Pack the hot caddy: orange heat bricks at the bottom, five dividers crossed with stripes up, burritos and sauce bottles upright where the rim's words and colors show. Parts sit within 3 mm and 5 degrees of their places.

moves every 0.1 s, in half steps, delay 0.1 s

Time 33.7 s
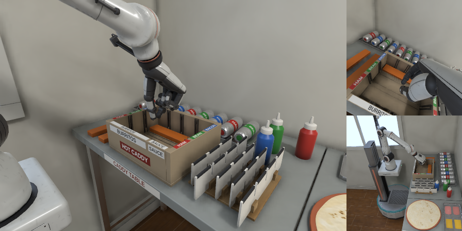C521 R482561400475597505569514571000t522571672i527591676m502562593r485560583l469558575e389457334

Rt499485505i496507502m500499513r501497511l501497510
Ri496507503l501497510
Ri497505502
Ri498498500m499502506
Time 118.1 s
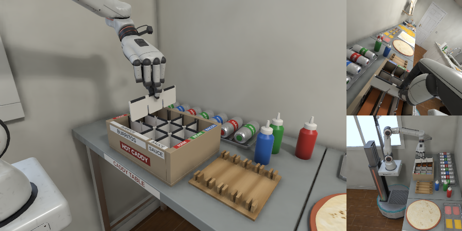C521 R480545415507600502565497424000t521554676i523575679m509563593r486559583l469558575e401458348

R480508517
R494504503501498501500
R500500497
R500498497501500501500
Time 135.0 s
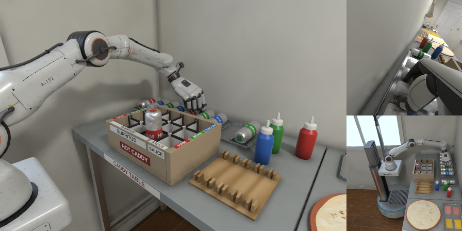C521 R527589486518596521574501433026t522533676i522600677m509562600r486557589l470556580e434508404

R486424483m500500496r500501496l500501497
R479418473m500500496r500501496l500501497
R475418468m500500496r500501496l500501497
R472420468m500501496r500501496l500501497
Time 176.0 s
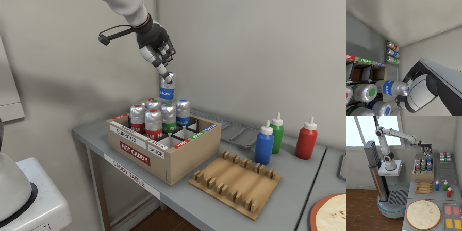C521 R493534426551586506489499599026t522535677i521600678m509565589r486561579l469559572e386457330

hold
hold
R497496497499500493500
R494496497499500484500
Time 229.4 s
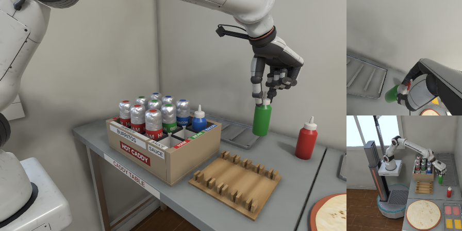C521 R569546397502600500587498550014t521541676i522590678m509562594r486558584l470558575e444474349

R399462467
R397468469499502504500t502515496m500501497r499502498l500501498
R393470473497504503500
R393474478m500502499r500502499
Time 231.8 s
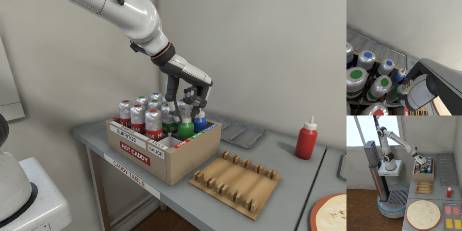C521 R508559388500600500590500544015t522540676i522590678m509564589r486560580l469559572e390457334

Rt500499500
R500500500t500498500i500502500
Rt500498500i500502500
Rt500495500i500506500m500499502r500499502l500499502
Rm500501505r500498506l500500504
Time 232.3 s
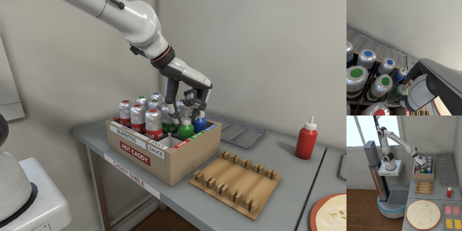C521 R508559389501600500590499544020t522538676i522593678m509564589r486560580l469559572e390457334

Rt500498500m500497511r500498505l500499505
R499484499m500498511r500498509l502496505
R499460499m499499509r500499507l501497505
R510436499500502500500m499500503r500499506l500500504
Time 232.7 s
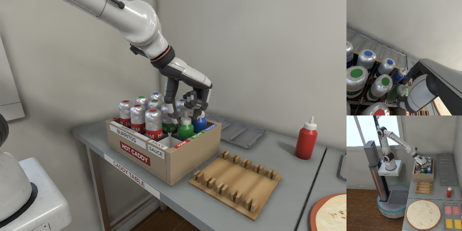C521 R508558389501600500590499544024t522534676i522598678m509561600r486558587l469557578e390457334

R531424501503508503500m500500503l500501504
R559432501507512504500m500500502r500500502l500500503
R586456500511516506500
R600478500514520506500m500501501l501499501
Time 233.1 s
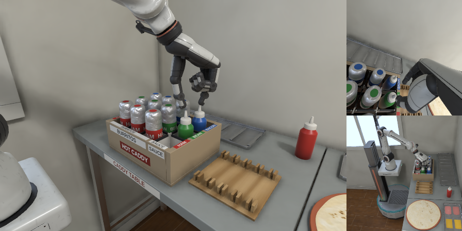C521 R515544389500600503592499540024t522534676i522599678m509561604r486557593l469556583e392457335

R605490499515520504500
R605498499516520502500
R605502499516522502500
R605508499516522502500
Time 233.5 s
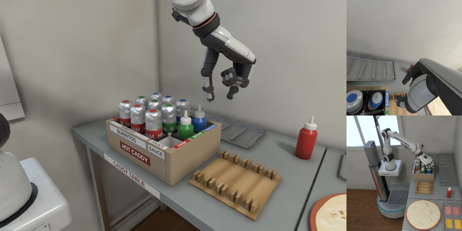C521 R537541389496599514597500526025t522534676i522599678m509562605r486557594l470555584e410459340

R602510499516522499500
R600514500517522497500
R602514502517522497500
R602518499517522497500
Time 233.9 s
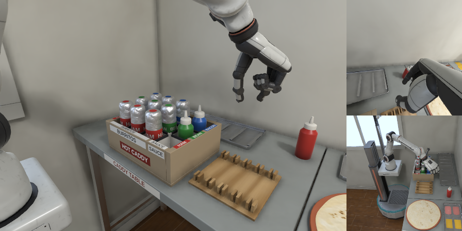C521 R559543390496597525599501511025t522534676i522599678m509562605r486557594l470555584e429465343

R600518500516522496500
R600520500516522496500
R600522500516522496500
R598524500516522496500
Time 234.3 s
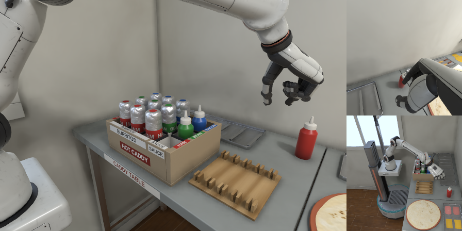C521 R582547390501593536600501495025t522534676i522599678m509562605r486557594l470555584e447475345

R598526500516522493500
R588526501514520492500
R571526501511518495500
R544516502509512494500
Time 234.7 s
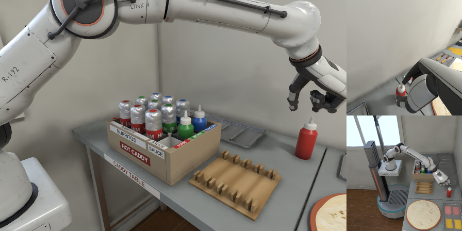C521 R603553391508589545598501481024t522534676i522599678m509562605r486557594l470555584e462490347

R518506502
hold
hold
hold
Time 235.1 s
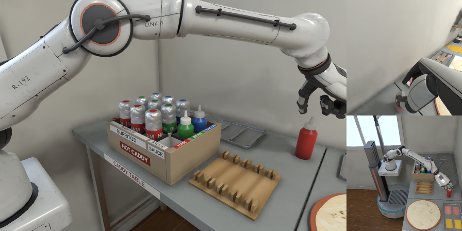C521 R609555391512587548597500476024t522535676i522599678m509562605r486557594l470555584e466496347

hold
hold
hold
hold
R497522503
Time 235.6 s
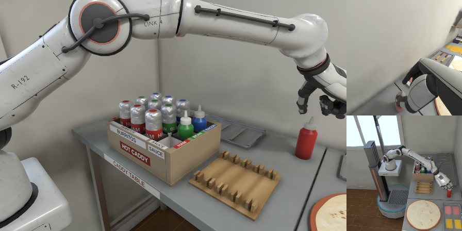C521 R609555391512587548597500476024t522535676i522599678m509562605r486557594l470555584e466496347

R497546503
R496560501501500501500
R497550500t499502500i499497500
R499530499t499504500i499495500
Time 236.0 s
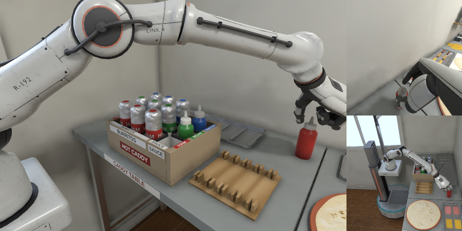C521 R609565392512587549597500476024t522535676i522599678m509562605r486557594l470555584e467497348

R496510499t500504500i500495500
R496498499t500504500i500494500
Rt500503500i500494500
Rt500503500i500494500
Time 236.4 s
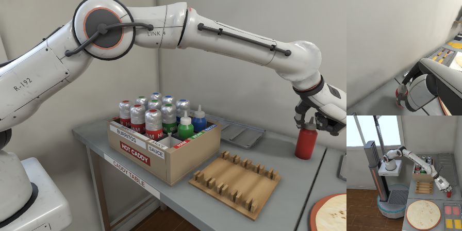C521 R609568391512587549597500476017t521539676i522593678m509562605r486557594l470555584e467498348

Rt501500500i500497499
Rt501506499i501493498m500500498r500500499l500500499
Rt501512497i502488496m500499495r500500496l500500496
R497494500t501516496i502486496l501500496
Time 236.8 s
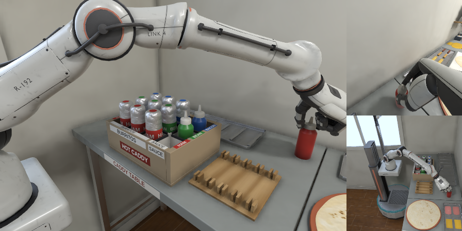C521 R609568391512587549597500476015t522539677i522590678m509562604r486557593l470555584e467498348

R496472501i502486496m500500495r500500496l501501496
R490446498i502485496m500500495r500500496l501501496
R463432494499492499500r500500496
R431438486500484500500m500500496r500501496l500501497
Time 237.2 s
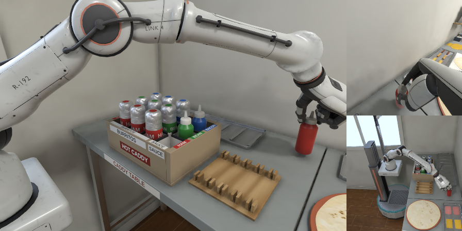C521 R608561391512587549597500476014t521541676i522590678m509562597r486557587l470557578e466496347

R410448482500480500500m500500496r499501496l500501497
R403456477500478500500
R403464477500474503500m500500496r499501496l500501497
R403466474500474503500
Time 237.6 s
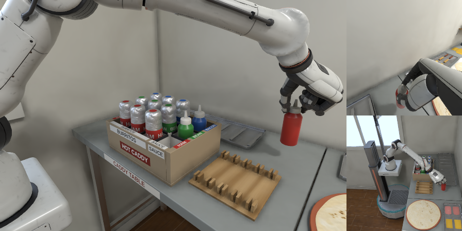C521 R589551387506587549600499491014t521540676i522590678m510562593r486557583l470558575e452480343

R400468474500474503500m500501497r500502498l500501498
R400470474500474503500
R400472474500474503500m500502499r500502499l500501499
R397474474501472504500
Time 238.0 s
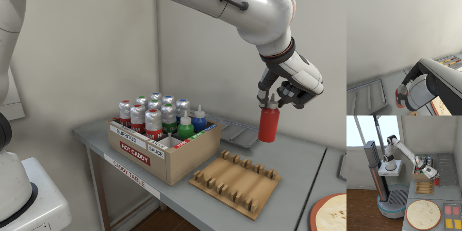C521 R568545382497587549600499509014t521540676i522590678m510563590r486559580l469559573e438469338

R399474476501472504500
R397476477500474503500
R397478480500474503500
R397478483500474503500
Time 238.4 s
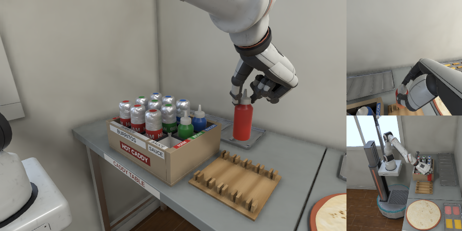C521 R546540377488587548596499526015t521540676i522590678m510564589r486560580l469560572e424462335

R396480487501474504500
R396482490501476504500
R394486494500476503500
R394486497500476503500
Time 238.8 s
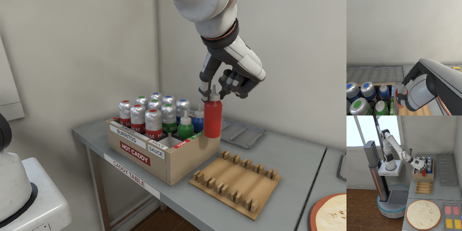C521 R523537375480587545591499542015t521540676i522590678m510564589r486560580l469560572e410458334

R395490501499478504500
R401494504499478504500
R418500504501482504500
R443504502501488504500
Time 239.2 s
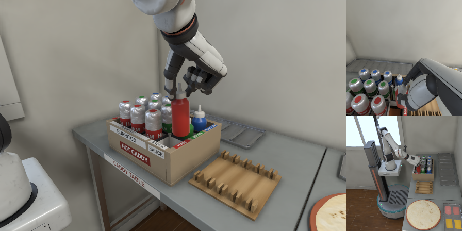C521 R501535375474587542583499555015t521540676i522590678m510564589r486560580l469560572e394457335

R472504502
R490502501500496503500
hold
hold
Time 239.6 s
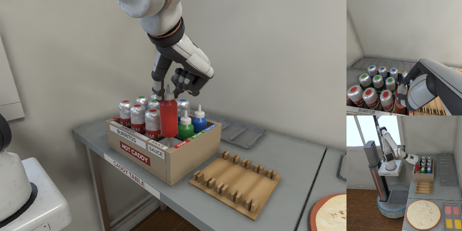C521 R495536375471587541581499558015t521540676i522590678m510564589r486560580l469560572e390457335

hold
hold
hold
R501500499
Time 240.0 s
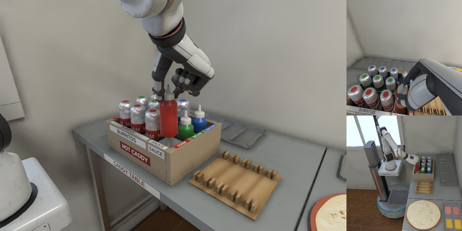C521 R495536375471587541581500559015t521540676i522590678m510564589r486560580l469560572e390457335

hold
hold
hold
R499522499
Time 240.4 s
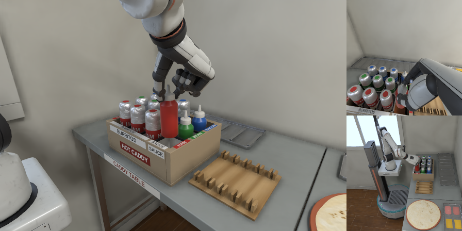C521 R496536375471587541581500559015t521540676i522590678m510564589r486560580l469560572e391457335

R499550499
R497576500
R500582500
R499576499
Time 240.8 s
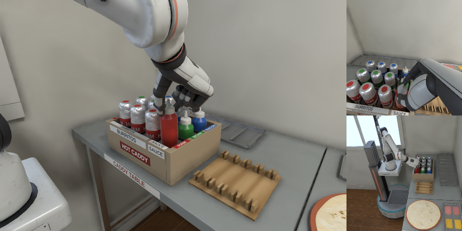C521 R495549375470586541581500559015t521540676i522590678m510564589r486560580l469560572e394457335

R499558499t502511497i502489497r500501499
R497532500t501504499i501496499r500501500
R499512499t500499500i500501500r500499500
Rt500499500r500499500
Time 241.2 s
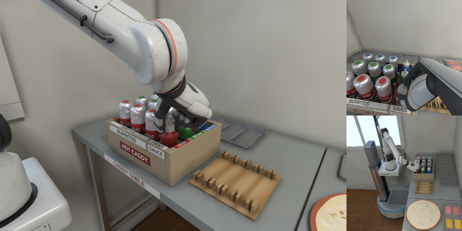C521 R495559375470586541581500559016t521540676i522590678m510564589r486561580l469560572e400457335

Rt500498500i500501500
R499500501t500498500i500502500
Rt500494500i500507500m500499502r500500502l500499502
Rt500496500i499507499m499501505r500499505
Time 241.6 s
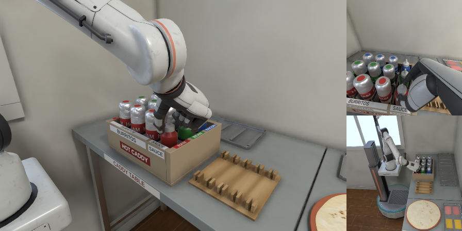C521 R495560375471587541581500559020t521537676i522593678m510564589r486560580l469560572e400457335

Rt500498500m499497510l501497507
R499492499i500501500m500498511r500498509l501498504
R500468500m500499509l501498507
R500444506499502499500t500496500i500503500r500499506l501499506
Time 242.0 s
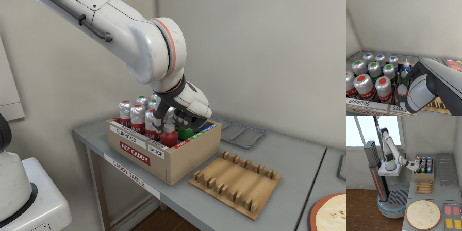C521 R495558375471587541581500559025t521534676i521600678m509561601r486557588l469557578e399457335

R495432527493508496500t501492500i500507500m500500503l501499506
R494434551487516493500m500500502r500500503l500500503
R490452565483520491500t500496500l500500501
R492472566483520491500
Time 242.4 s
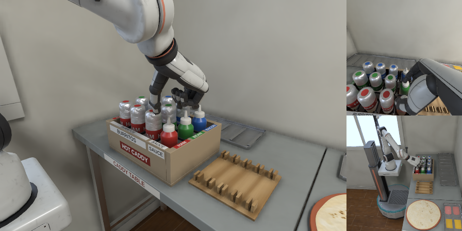C521 R495545382477590537586501552035t522527676i522606678m509562605r486557593l470555585e388457335

R495484561486520491500
R496488557486518491500
R495490549487516493500
R496492545490516493500
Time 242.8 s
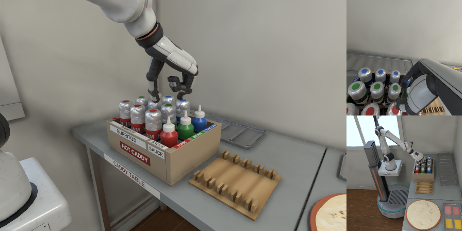C521 R495542395487595528592501539036t521527676i522606678m509562605r486557594l469555585e378458331

R496494545492514494500
R495496544490514496500
R496496542489514497500
R496498545489514497500
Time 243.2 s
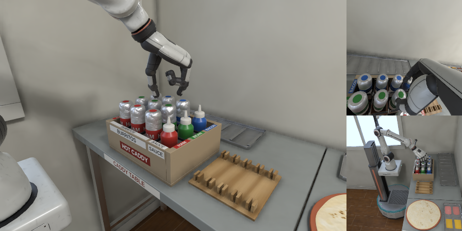C521 R494541404493597522596501529036t521527676i522606678m509562605r486557594l469555585e379458328

R498498549487516496500
R496500554485518496500
R497502566482520495500
R497508575480522497500
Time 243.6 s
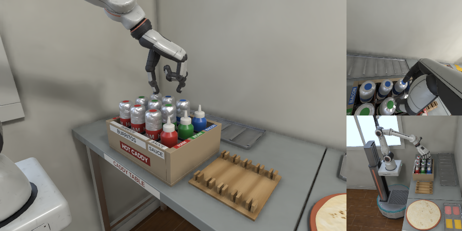C521 R494541415498599512599500516036t521527676i522606678m509562605r486557594l469555585e386458329

R499516568483522497500
R498520549487516498500
R498514524493508498500
R500504506
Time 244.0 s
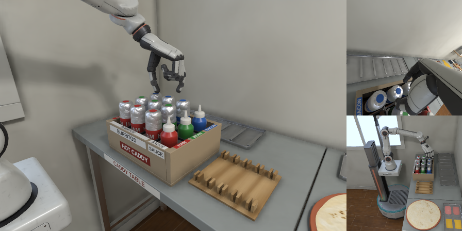C521 R493545428500600500600500502036t521527676i522606678m509562605r486557594l469555585e398457341

hold
hold
hold
hold
hold
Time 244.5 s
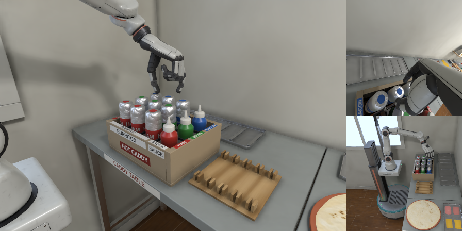C521 R493545428500600500600500502036t521527676i522606678m509562605r486557594l469555585e399457342

R500498494
hold
hold
R499504499
R499524499
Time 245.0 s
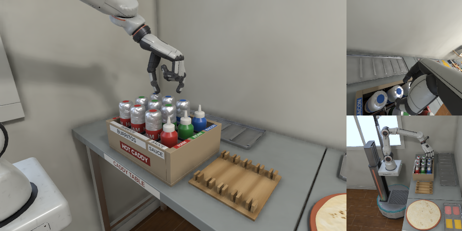C521 R494545427500600500600500502036t521527676i522606678m509562605r486557594l469555585e398457342

R499546499
R499554499
R500548500501500501500t500504500i500497500
R499530499t500506500i500495500
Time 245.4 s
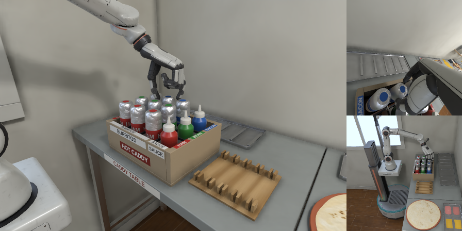C521 R493553427500600499600500502036t521527676i522606678m509562605r486557594l469555585e400458343

R500512497500500500500
Rt500504500i500495500
Rt500499500i500499500
Rt500504499i500495499m500500499r499500499l501500499
Rt501509498i501490498m500500496r499500496l501501496
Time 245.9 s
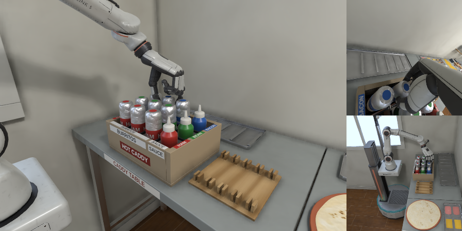C521 R493557427500600500600500502030t521531676i522602678m509562605r486557594l470555585e401458345

Rt501514497i501487497m500500495r500500496
R499494499t501512498m500500495r500500496l501501496
R499492499t501512498i501487498m500500495r500500496l501501497
R503492497t501512498m500500496r500500496l501501497
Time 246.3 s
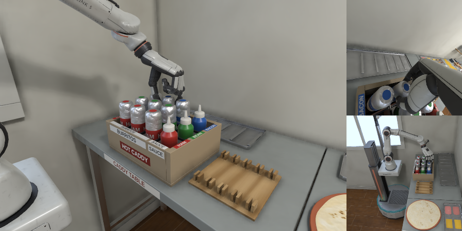C521 R493557427500600499600500502026t521533676i521600677m509562599r486557589l470557580e401458345

R504494496m500500496r500501496l500501497
R501498496t501513498m500500496r500501496l500501497
R500502497t500510498i501491498
Rt500503499i500497499m500500501r500500501l501500501
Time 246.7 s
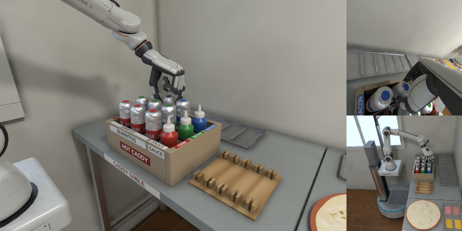C521 R494557427500600499600500502026t521533676i521600678m509562594r486558584l470558576e401458344

R500502497t500499500i500501500m500500503r500499503l500499502
R499500499t500499500i500501500
Rt500498500i500502500
Rt500498500i500502500l501500500
Rt500495500i500504500m500500502r500500501l501500501
